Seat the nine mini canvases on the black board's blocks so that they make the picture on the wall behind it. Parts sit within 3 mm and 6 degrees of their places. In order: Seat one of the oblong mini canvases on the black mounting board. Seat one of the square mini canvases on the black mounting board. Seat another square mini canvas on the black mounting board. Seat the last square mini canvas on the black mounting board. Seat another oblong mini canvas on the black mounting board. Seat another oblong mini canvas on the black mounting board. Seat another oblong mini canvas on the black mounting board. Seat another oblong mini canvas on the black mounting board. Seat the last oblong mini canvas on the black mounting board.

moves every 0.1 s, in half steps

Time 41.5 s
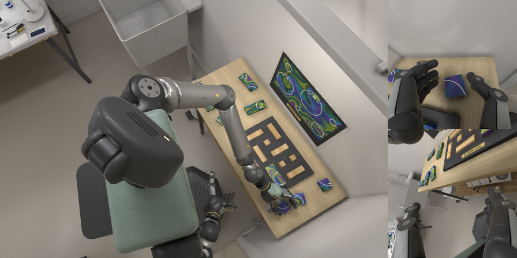C571 R509781276524553582550566443126t500425645i523574647m500574647r477574647e433718176 L580792251563551442423530444056t500538645i523464646m500464646r477464647e512712351

L499534502t500495500i500505500m500505500r500505500
L497532501t500495500r500505500
L497524501t500495500i500505500m500505500r500505500e497508484
L496516501t500498500i500501500m500501500r500501500
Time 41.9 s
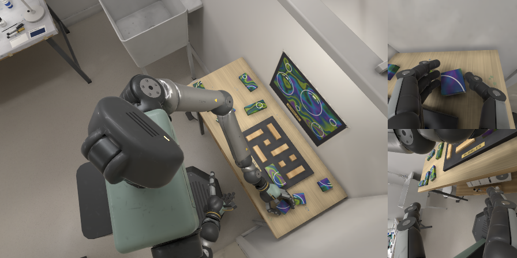C571 R509781276524553582550566443126t500425645i523574647m500574647r477574647e433718176 L580799251563551442423530443048t500534645i523468646m500468647r477469647e510715347

Lt500491498i500504499m500504499r500505499
L497502501t500498500i500502500m500502500r500502500
Lt500493499i500503500m500504500r500504499
Lt500487497i500506499m500506499r500509498
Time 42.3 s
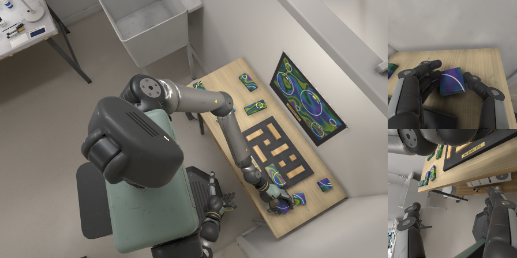C571 R509781276524553582550566443126t500425645i523574647m500574647r477574647e433718176 L580800251563551442423530443041t500530645i523471646m500471646r477469647e510716347

Lt500480494i500509498m500510498r500513497
L497488501t500483494m500507498
L497472501t500487497i500505500m500505500r500514498
L499462502t500494499i500500501m500500501r500513498
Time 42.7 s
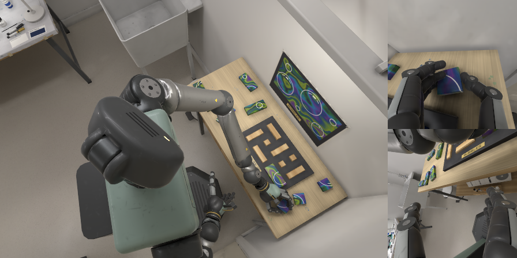C571 R509781276524552582550566443126t500425645i523574647m500574647r477574647e433718176 L580799251563551442423530443027t500524643i523479644m500479644r477466647e510714349

L500458500t500498500i500497501m500498501r500512498
L498464499t500499500i500496501m500496501r500511498e511480517
Lt500499500i500496501m500496501
Lt500499500i500497501m500496501r500509499
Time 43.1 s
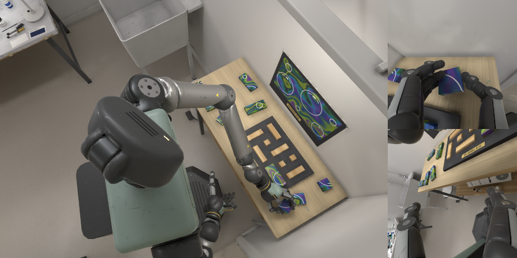C571 R509781276524553582550566443126t500425645i523574647m500574647r477574647e433717176 L580791251563551442423530443032t500527645i523476646m500477646r477468647e512711352

L498498499t500499500r500507499
Lt500499500i500498500
L500492506497502501500t500499500
L502484520497504501500m500499500
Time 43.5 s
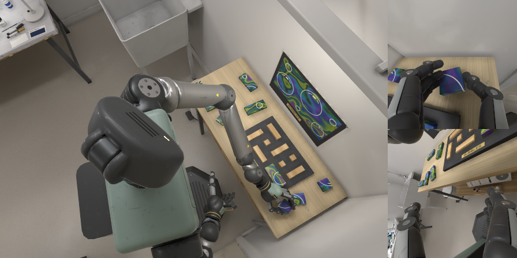C571 R509781276524552582550566443126t500425645i523574647m500574647r477574647e433718176 L580791251563551441423530443037t500529645i523474646m500475647r477469647e512711353

L503476539497506503500r500505499
L505476559496510505500t500499499i500499500m500499500
L507478577494514506500e500458561
L509482590491516507500e497452564
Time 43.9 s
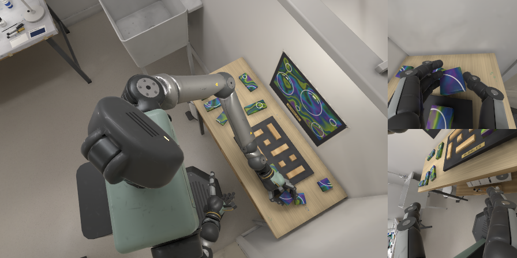C571 R509781276524552582550566443126t500425645i523574647m500574647r477574647e433718176 L581787261558551437419526447038t500530645i523473646m500474647r477470647e512704364

L509488596490518509500t500495499i500501500m500501500r500506499e493458557
L512494599492520510500t500492499i500503500m500502500r500507499e492464548
L511502597493520508500t500488497i500505499m500504499r500509498e492472535
L511508597493518508500t500490498i500503499e494482523
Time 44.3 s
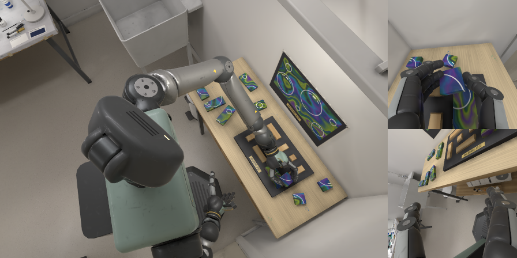C571 R509781276524553582550565443126t500425645i523574647m500574647r477574647e433718176 L584785281546550427411518457036t500529645i523475646m500475646r477470647e510696374

L508512587495516509500t500494499i500501500m500501500r500508499
L509510571495514507500t500497499i500498500m500499500r500507499
L505510548496510505500t500498500i500498501m500498501
L501506528499506504500t500499500i500498501m500498500r500507499
